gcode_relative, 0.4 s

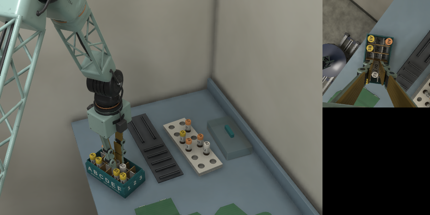R 521 -450 97, 0 0 -100, 49 -87 0, 22. Base. Camera -511 -268 1165, 73 -25 -63, -35 -94 -3

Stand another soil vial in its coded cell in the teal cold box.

G91 G1 X0.0 Y0.0 Z0.0 A0.0 B0.0 C0.0 S32.3
